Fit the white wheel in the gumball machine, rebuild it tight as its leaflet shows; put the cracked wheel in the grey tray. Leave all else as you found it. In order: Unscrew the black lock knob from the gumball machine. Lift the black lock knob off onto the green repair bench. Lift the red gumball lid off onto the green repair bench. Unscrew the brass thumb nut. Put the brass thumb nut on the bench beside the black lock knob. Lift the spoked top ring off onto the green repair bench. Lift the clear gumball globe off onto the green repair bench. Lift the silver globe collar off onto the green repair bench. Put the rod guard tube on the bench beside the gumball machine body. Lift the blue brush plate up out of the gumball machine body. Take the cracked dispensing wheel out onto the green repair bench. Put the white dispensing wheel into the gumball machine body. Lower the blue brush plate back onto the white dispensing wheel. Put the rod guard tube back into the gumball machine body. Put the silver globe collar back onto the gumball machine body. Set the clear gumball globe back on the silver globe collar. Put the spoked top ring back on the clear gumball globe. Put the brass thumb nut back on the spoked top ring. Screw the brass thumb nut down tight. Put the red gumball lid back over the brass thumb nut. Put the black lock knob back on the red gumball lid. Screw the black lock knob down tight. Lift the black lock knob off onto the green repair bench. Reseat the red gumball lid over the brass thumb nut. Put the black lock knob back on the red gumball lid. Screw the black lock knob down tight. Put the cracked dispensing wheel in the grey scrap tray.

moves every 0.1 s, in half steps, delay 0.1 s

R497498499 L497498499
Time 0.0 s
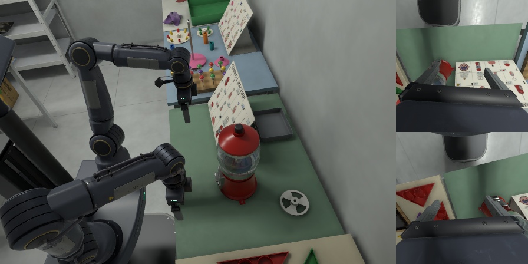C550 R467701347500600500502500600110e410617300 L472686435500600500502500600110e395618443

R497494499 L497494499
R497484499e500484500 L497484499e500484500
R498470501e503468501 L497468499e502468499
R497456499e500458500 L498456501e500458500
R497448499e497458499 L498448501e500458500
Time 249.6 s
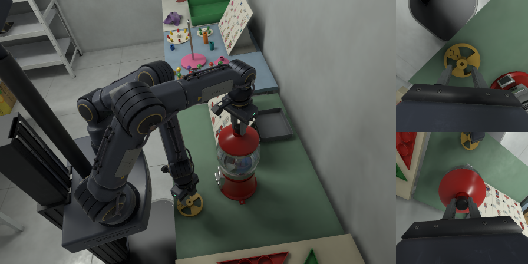C550 R518676397500600500421500561028e459598349 L465752375500600500564500577048e455625412

R497494499498388501500
R497494499498390501500
R497494499500390500500
R497494499500390500500
R497494499500390500500
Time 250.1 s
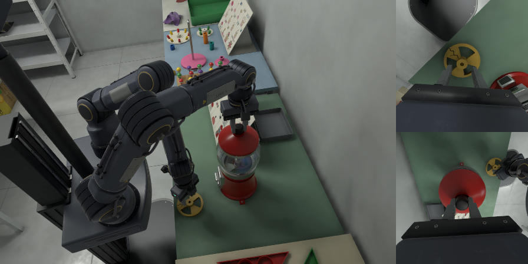C550 R518676397500600500407500463028e463601344 L465752375500600500564500577048e454625412

R497494499500390500500
R497494499500390500500
R497494499500390500500
R498494501498390501500
R498492501498392501500
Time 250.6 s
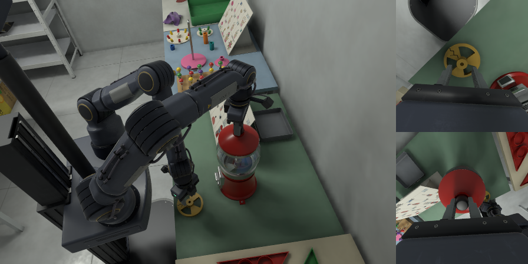C550 R518676397500600500484500401029e467603339 L465752375500600500564500577048e454625412

R498492501500392500500
R498492501500398500500
R498492501500436500500
R498492501500478500500
hold
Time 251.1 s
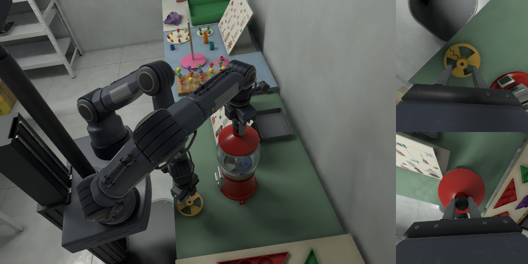C550 R518676397500600500551500414029e469606336 L465752375500600500564500577048e454625412

hold
R498498501500500500500
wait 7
R498498501500500500512
R498496501
R498494501500510500500
R498492501499550498500
R498492501499590498500
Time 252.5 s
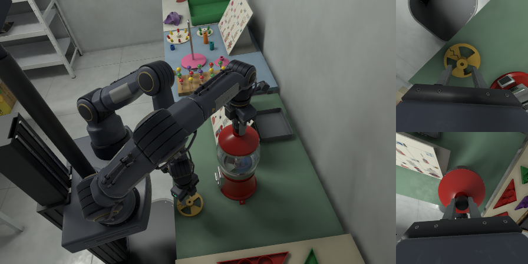C550 R518676397500600500545500410032e469605337 L465752375500600500564500577048e455625412

R496496501500608500500
R496500501500612500500
R496500501500610500500
R496498501500612500500
R498498501500612500500
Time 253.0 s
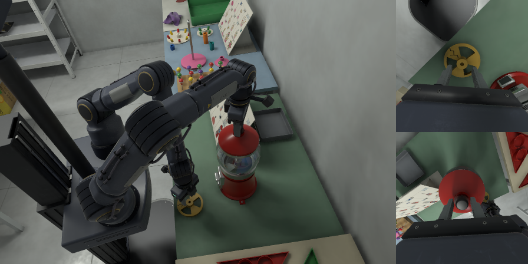C550 R518676397500600500449500414041e465602341 L465752375500600500564500577048e455625412

R498498501500612500500
R496500501500612500500
R496498501500614500500
R496498501500610500500
R498498501500614500500
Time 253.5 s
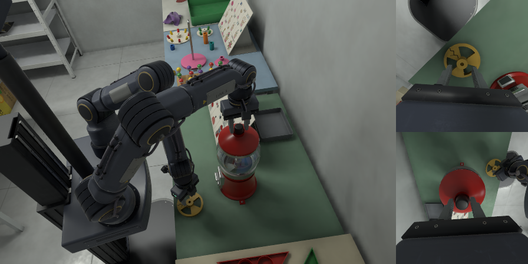C550 R518675397500600500400500502041e461600346 L465752375500600500564500577048e455625412

R497500499500612500500
R498498501500610500500
R496498501500612500500
R496498501500610500500
R498500501500612500500
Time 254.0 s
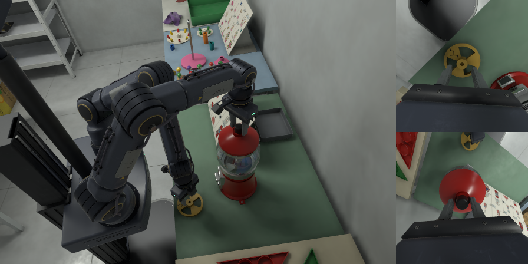C550 R518675397500600500442500582041e458598350 L465752375500600500564500577048e455625412

R498498501500612500500
R496498501500610500500
R496498501499612498500
R498498501500612500500
R498498501500610500500
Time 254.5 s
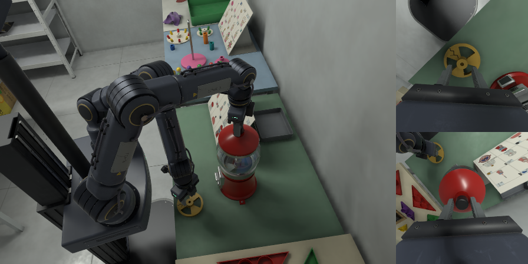C550 R518676397500600500551500586041e453597357 L465752375500600500564500577048e455625412

R497500499500614500500
R496500501500614500500
R498498501500612500500
R498498501499612498500
R497498499499610498500
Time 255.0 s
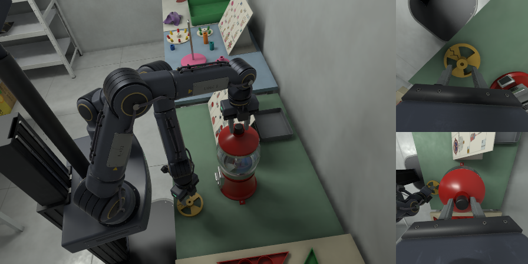C550 R518676397500600500600500498041e449597364 L465752375500600500564500577048e455625412

R496498501500604500478e485506537
R496498501500564500500
R498498501500514500500
R497498499500456500500
R498498501500412500500
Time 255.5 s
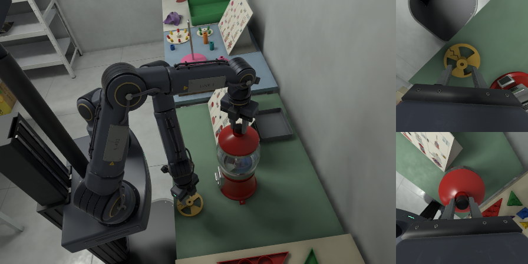C550 R518675397500600500585500447029e447597368 L465752375500600500564500577048e455625412

R498498501500390500500
R498498501500388500500
R498498501500386500500
R498498501500386500500
R498498501500386500500
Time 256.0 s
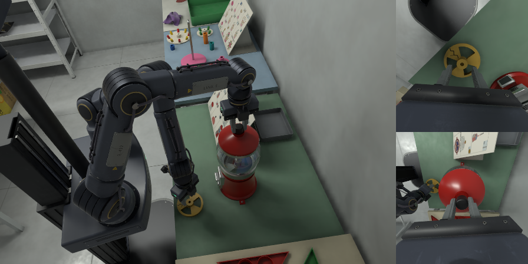C550 R518675397500600500590500544029e452597360 L465752375500600500564500577048e455625412

R498498501500390500500
R498496501498390501500
R498496501498390501500
R498496501499388503500
R498496501498392501500
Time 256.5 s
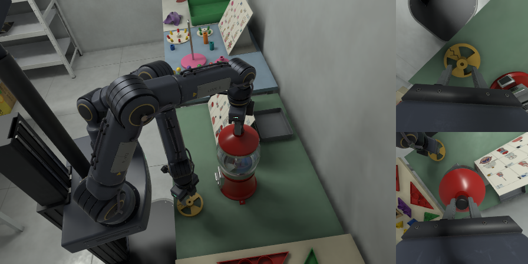C550 R518675397500600500507500600029e456597353 L465752375500600500564500577048e455625412

R498496501500388500500
R498496501500388500500
R498496501500388500500
R498496501500386500500
R498496501500390500500
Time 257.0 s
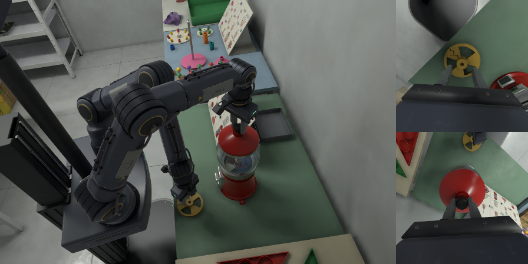C550 R518675397500600500423500564029e459598348 L465752375500600500564500577048e455625412

R498494501500388500500
R498494501500388500500
R498494501500388500500
R498494501500388500500
R498494501500388500500
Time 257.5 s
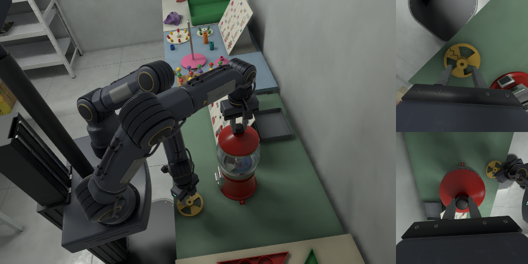C550 R518675397500600500410500457029e464601342 L465752375500600500564500577048e455625412

R498494501500388500500
R498494501500388500500
R498494501500390500500
R498494501498390501500
R498492501498386501500
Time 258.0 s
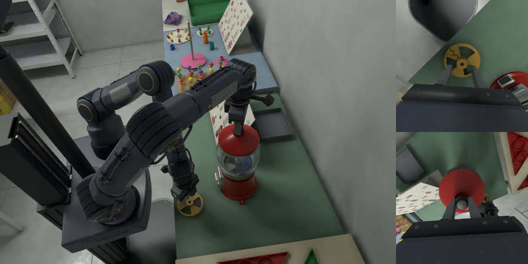C550 R518675397500600500493500400029e468604338 L465752375500600500564500577048e455625412

R498492501500396500500
R498492501500434500500
R498492501500478500500
hold
hold
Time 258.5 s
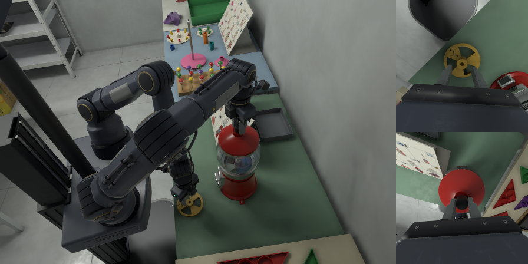C550 R518675397500600500551500414029e470606336 L465752375500600500564500577048e455625412

R498498501500500500500
hold
hold
hold
R498498501500500500500
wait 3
R498498501500500500511
R498496501500502500500
R498494501500510500500
R498494501500548500500
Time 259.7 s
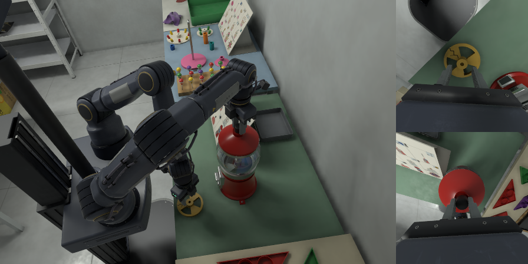C550 R518675397500600500549500413029e470606336 L465752375500600500564500577048e455625412

R498494501499590498500
R494496502500608500500
R494498502500614500500
R498498501500612500500
R498498501500612500500
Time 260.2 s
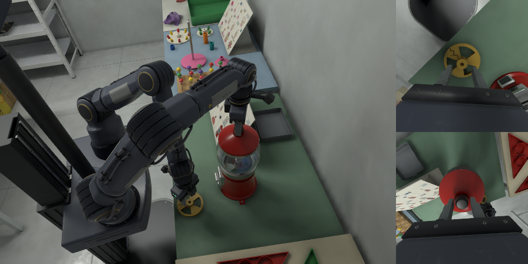C550 R518675397500600500457500410040e466603340 L465752375500600500564500577048e455625412

R496500501500610500500
R496500501499612498500
R498498501499610498500
R496498501500612500500
R496498501500612500500
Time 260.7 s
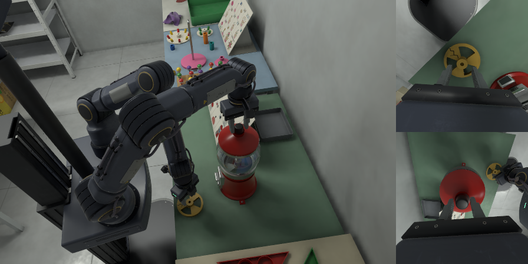C550 R518675397500600500400500491040e462600344 L465752375500600500564500577048e455625412

R498500501500612500500
R498500501500612500500
R498498501500612500500
R496498501500612500500
R496500501500610500500
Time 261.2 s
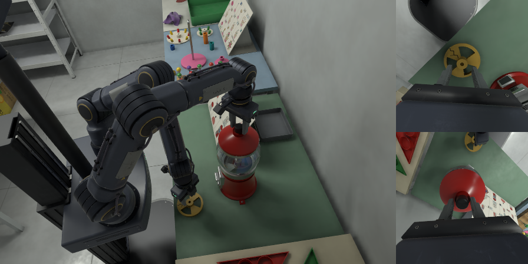C550 R518675397500600500435500576040e459598348 L465752375500600500564500577048e455625412

R498500501500610500500
R498498501500610500500
R498498501499612498500
R498498501499614498500
R496500501500612500500
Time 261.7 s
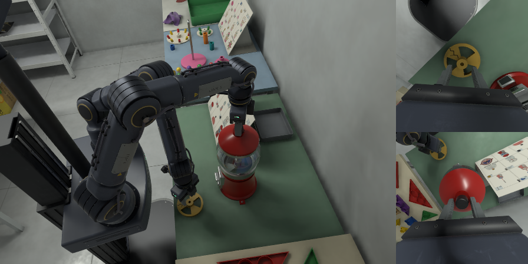C550 R518675397500600499542500591040e454597355 L465752375500600500564500577048e455625412

R496500499500612500500
R497498499500614500500
R498498501499610498500
R498498501499610498500
R496500501500612500500
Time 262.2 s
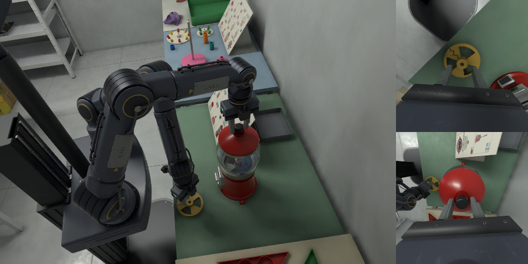C550 R518675397500600499600500509040e450597362 L465752375500600500564500577048e455625412

R496500501502612499500
R498498501499602498479
R498498501499566498500
R498500501500514500500
R497498499500456500500
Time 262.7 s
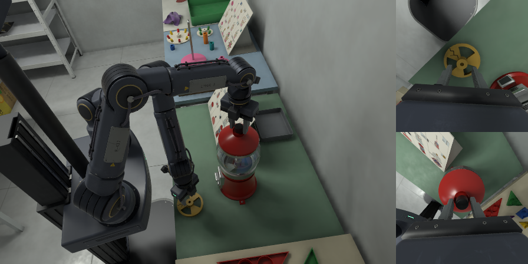C550 R518675397500600500582500443040e448597367 L465752375500600500564500577048e455625412

R497498499500410500500
R498496501500392500500
R498496501500388500500
R498496501500386500500
R498496501500388500500
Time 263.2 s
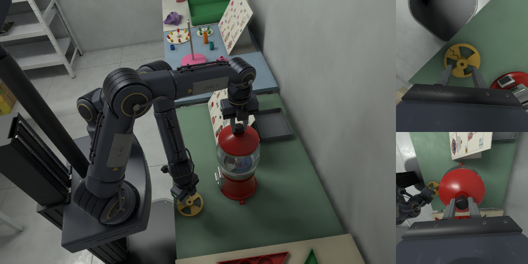C550 R518675397500600500594500535029e452597360 L465752375500600500564500577048e455625412

R498496501501390502500
R498496501501388502500
R498496501500388500500
R498496501500388500500
R498494501498388501500
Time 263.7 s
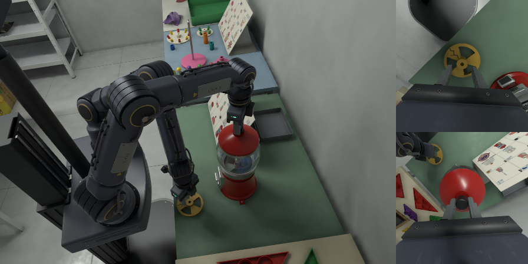C550 R518675397500600500517500598029e456597353 L465752375500600500564500577048e455625412

R498494501498388501500
R498494501500388500500
R498494501500390500500
R498494501500388500500
R498494501500388500500
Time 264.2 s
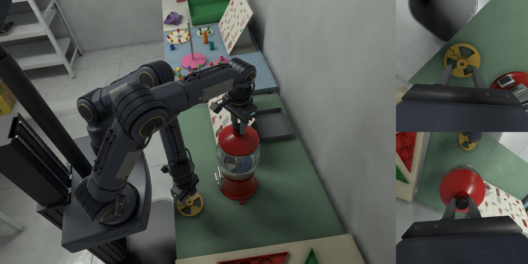C550 R518675397500600500423500564029e460599347 L465752375500600500564500577048e455625412

R498494501500390500500
R498494501500388500500
R498494501500390500500
R498492501500386500500
R498492501500388500500
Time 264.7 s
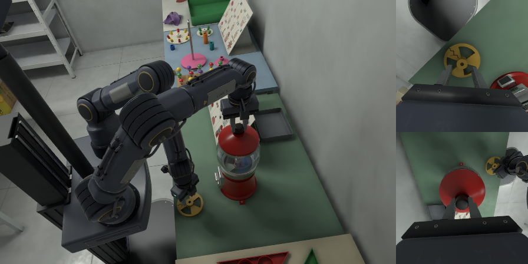C550 R518675397500600500406500466029e464601342 L465752375500600500564500577048e455625412

R498492501500390500500
R498492501500390500500
R498492501500388500500
R498492501500388500500
R498492501500390500500
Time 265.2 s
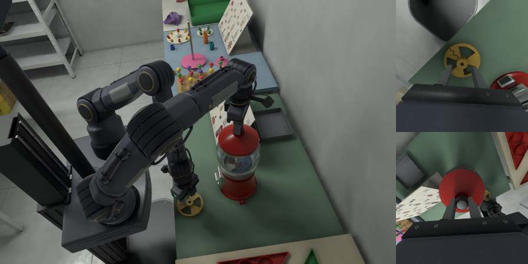C550 R518675397500600500482500402029e468604338 L465752375500600500564500577048e455625412

R498492501500388500500
R498492501500398500500
R498492501499434498500
R498492501499476498500
hold
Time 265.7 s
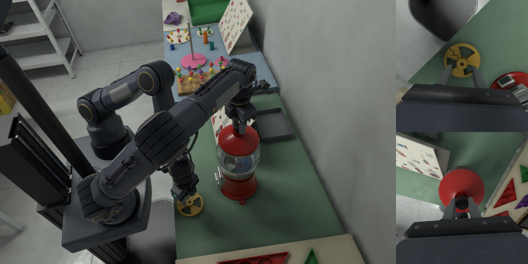C550 R518675397500600500551500414029e470606335 L465752375500600500564500577048e455625412

hold
R498498501500500500500
hold
hold
hold
R498498501500500500500
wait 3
R498498501500500500511
R498496501500502500500
R498492501499512498500
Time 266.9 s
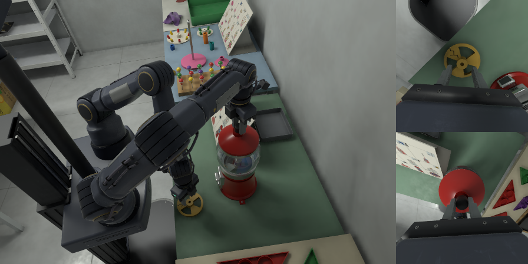C550 R518675397500600500552500414029e471607336 L465752375500600500564500577048e455625412

R498492501499550498500
R498492501500590500500
R494498502500608500500
R496500501500614500500
R496500499500612500500
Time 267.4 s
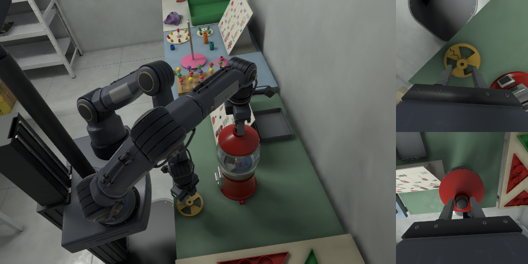C550 R518674397500600500488500401040e467604338 L465752375500600500564500577048e455625412

R498498501500612500500
R496498501500610500500
R496500501500612500500
R496500501500612500500
R498500501498610501500
